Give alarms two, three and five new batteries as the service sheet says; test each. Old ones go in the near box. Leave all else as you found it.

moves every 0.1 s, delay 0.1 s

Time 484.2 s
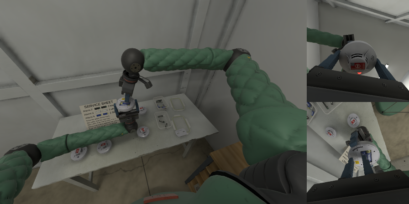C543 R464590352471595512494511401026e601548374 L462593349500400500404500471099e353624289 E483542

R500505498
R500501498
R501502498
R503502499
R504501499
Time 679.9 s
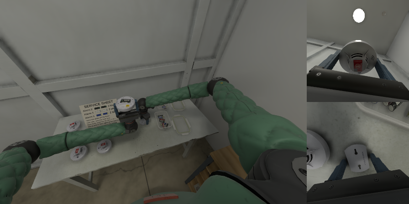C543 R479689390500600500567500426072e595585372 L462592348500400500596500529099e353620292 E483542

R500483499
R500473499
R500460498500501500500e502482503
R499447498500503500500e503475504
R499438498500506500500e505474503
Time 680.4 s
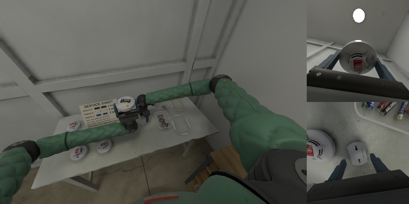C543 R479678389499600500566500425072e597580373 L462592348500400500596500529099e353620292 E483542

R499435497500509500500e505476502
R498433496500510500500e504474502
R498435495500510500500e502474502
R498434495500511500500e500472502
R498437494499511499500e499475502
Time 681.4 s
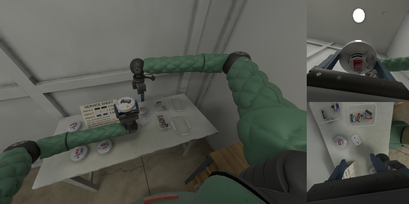C543 R477611385499600501536501407072e603549373 L462593348500400500596500529099e353620292 E483542

R492445483500510500500e490477502
R491452477499510500500e487477502
R488456471499511500500e483479503
R485466462500511499500e479482504
R480476451500511500500e473484505
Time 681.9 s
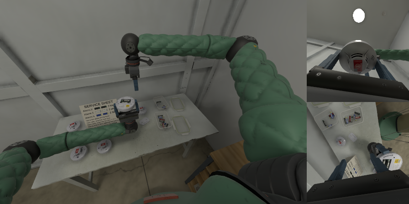C543 R473584374499600501516501401072e599534373 L462593348500400500596500529099e353620292 E483542

R479484448500510500500
R480488452500509500500
R485494462500507500500
R491501477499505500500
R496504488499503500500
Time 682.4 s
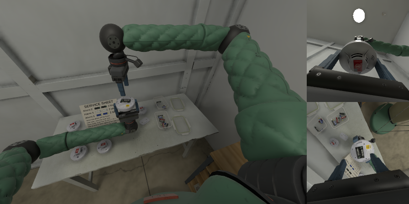C543 R464576351500600502498502400072e586526376 L462592348500400500596500529099e353620292 E483542

hold
hold
R501499499
hold
hold
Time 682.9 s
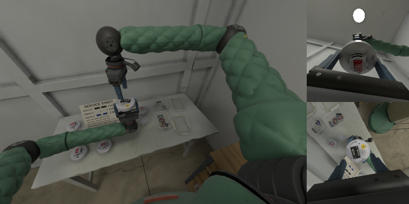C543 R462577348500600501495501400072e584526376 L462592348500400500596500529099e353620292 E483542

hold
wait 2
R499504497498500496460
R497510494496500491460
R494516492494500486460
R494518492494500484500
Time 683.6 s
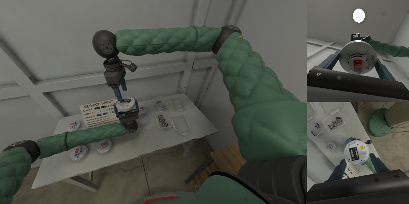C543 R461580347509600497495497400072e580526377 L462592348500400500596500529099e353620292 E483542

R495518492494500486500e467505505
R497517493495500488500
R499514495498499493464
R500511497 L502498499500500501500
R502508499500500500500 L502498499
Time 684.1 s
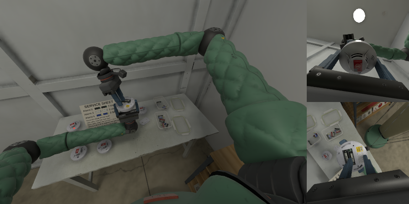C543 R460590344529595489495490401029e566529379 L462593348500400500596500529099e354620292 E483542

R502505500
R500503499
R499502499
R498501499
R497501499
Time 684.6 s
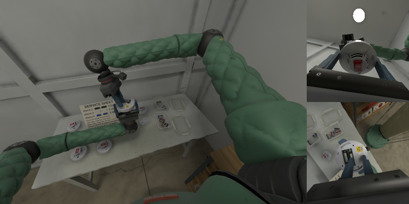C543 R459592344529595489494490401026e565530380 L462593348500400501596500529099e353620291 E483542

R496501499
R497501498
R497501498
R497500499
R499498499
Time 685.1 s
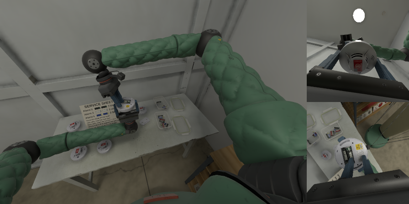C543 R457592344529595489494490401026e563530380 L462593348500400500596500529099e353620292 E483542

R501496499
R502492499
R503488499500500501500
R507487505504500506500
R511489510508501512500
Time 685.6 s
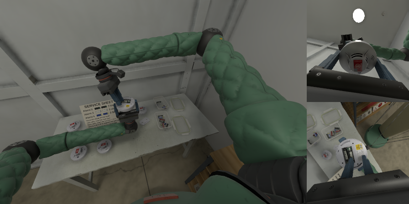C543 R458589345528595489495490401026e564529380 L462593348500400500596501529099e353620292 E483542

R518491510509501517500
R521494506506501517500
R518502502503500513500e541514495
R511510499501500508500e526514497
R505515498500500504500
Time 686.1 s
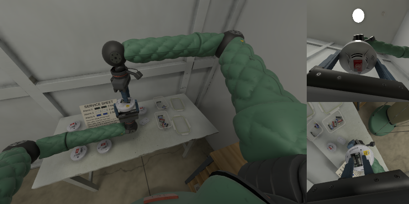C543 R466588349502600500494500400026e585531377 L462592348501400500596501529099e352620292 E483542

R500514499
R499507499
R499501498
hold
hold
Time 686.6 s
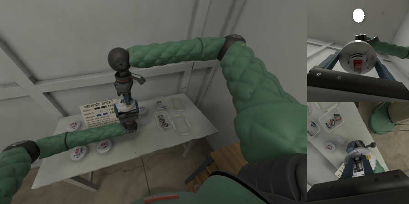C543 R467593349500600500494500400026e589534376 L462593348501400500596501529099e353620292 E483542

R500499498500500500474
hold
hold
R500499499
hold
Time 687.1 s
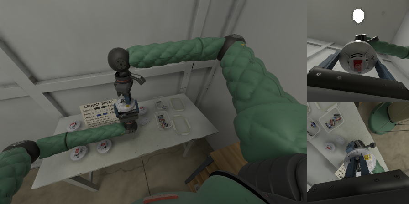C543 R467593348500600500494500400013e589534377 L462593348501400500596501529099e353620292 E483542

hold
R500494499
R500486499
R500474499501499500500
R500465499501498501500
R501461499500498502500e505485496
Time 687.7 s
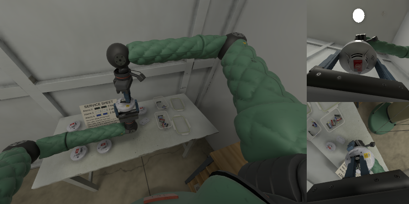C543 R467587349500600500495500400013e589532376 L462593348501400500596501529099e353620292 E483542

R503465502500497503500e509488495
R510484508500496503500
R518505515500496503500
R525526521500497503500
R529539524500497503500
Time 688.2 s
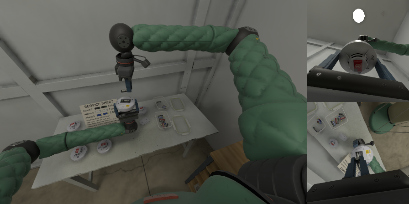C543 R471576353495600500501500400013e598528374 L462592349501400500596501529099e353620292 E483542

R531547525500496503500e540534489
R531549526500496503500
R532550526500496503500
R531549526501497503500
R531550526501497503500e532530484
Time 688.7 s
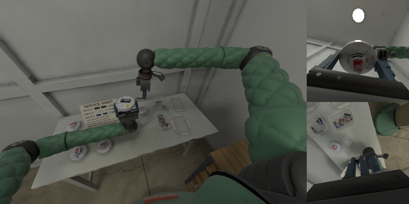C543 R487601367489599498508499400013e619546366 L462592348501400500596501529099e352620292 E483542

R531550526500496503500e528525483
R531549526500496503500e525524483
R532551527500497503500e523526483
R531549526501497503500e518521485
R532551526500497502500
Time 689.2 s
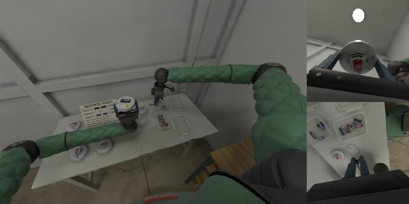C543 R504629382484599497515500401013e635559356 L462592348501400500596501529099e352620292 E483542

R531548526500497502500
R529548525500497502500
R524550520501498502500e503518495
R517551514501499501500e497517500
R509549507e491520504
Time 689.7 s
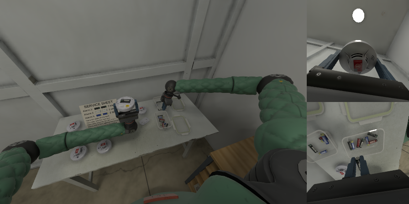C543 R520657395480598496520500402013e643569349 L462592348501400500596501529099e352620292 E483542

R501542501e489519506
R499535499e489517506
R499528498e490514505
R499519499
R500513498
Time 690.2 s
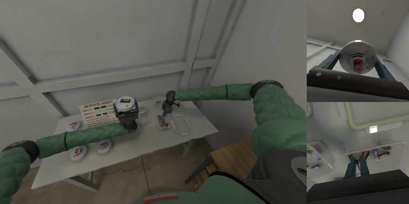C543 R523680397480598496520500402013e640577350 L461592348501400500596501529099e352620291 E483542

R500506498
hold
hold
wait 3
R499498500
hold
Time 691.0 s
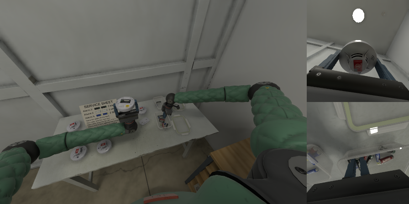C543 R523684397480598496520500402013e639579350 L462593348501400500596501529099e352620292 E483542

R499498499
hold
hold
R499498499500500500513
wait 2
R500499498
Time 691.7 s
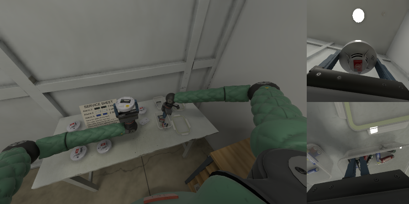C543 R522684398480598496520500402023e639579350 L462593348501400500596501529099e352620292 E483542

R500498498
R500494499
R499488499
R499479499
R500468499
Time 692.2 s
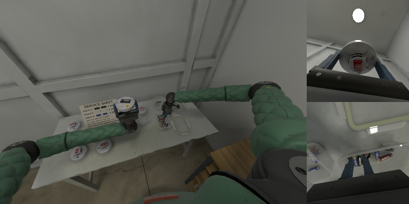C543 R522681397480598496520500402026e639579350 L462593348501400500596501529099e352620291 E483542

R499454499e505483500
R498443498500501499500e504479501
R497439496500502498500e502478502
R496439495500503497500
R493439494500503497500
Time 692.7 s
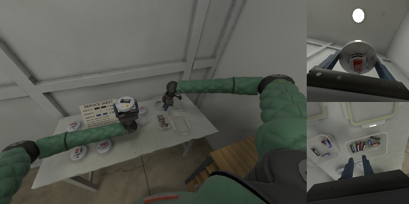C543 R522654397481598497518500402026e644569348 L461592348501400500596501529099e352620292 E483542

R491441493500503497500
R488442490500503498500e492482508
R486446488500503498500e489481510
R483448486500503497500e485482513
R480450484500504497500e483483515
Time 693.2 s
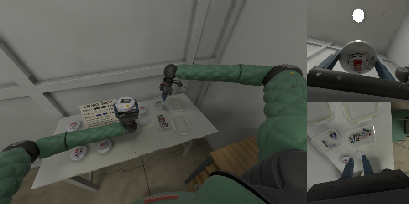C543 R516624392486599498512500401026e643558350 L462592348501400500596501529099e352620292 E483542

R476452481500504497500e480482516
R474456478500503497500
R470459474500503497500
R466462473500503497500
R461465468500503497500e461481524
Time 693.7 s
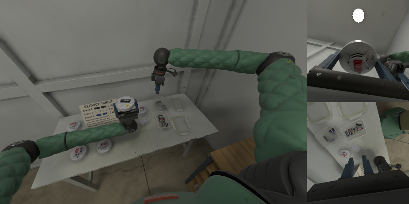C543 R503599381491600500505500400026e633547357 L462592348501400500596501529099e352620292 E483542

R458470465500503498500e456482524
R455472463500503498500e451482524
R453473461499503497500e446482524
R454473462499503497500e444481521
R454474462500503498500e443480518
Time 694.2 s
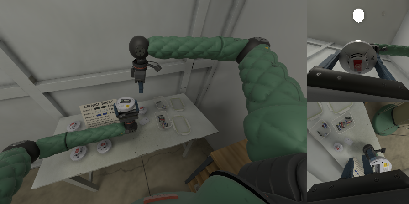C543 R480585363496600500499500400026e610536369 L462592348501400500596501529099e352620292 E483542

R460478466500503498500e448480513
R468482472500503498500
R479491481
R488500489499501500500
R496503495499501500500
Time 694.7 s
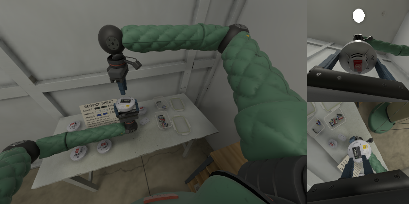C543 R463576349500600500495500400026e587525376 L462592348500400500596500529099e353620292 E483542

hold
hold
hold
hold
hold
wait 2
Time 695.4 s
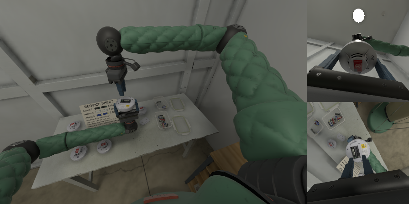C543 R462577348500600499494499400026e585526376 L462592348501400500596501529099e353620292 E483542

hold
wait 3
R501499499
hold
hold
hold
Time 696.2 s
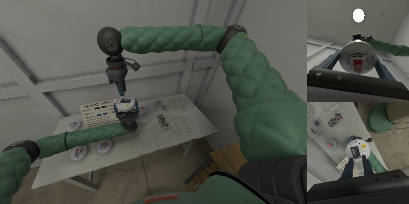C543 R462577349500600499494499400026e585526376 L462592348501400500596501529099e353620292 E483542

R501504498499500504500
R502510497497500509500
R505515498496501514500
R505517498496501516500
R505519498496501515500
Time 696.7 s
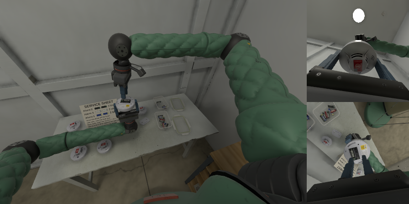C543 R463583348485599495494494400026e593533376 L462592348501400500596501529099e353620292 E483542

R503517498496500512500
R501514498498500507500
R499511498
R498508498e500506501
R499505498e500504500
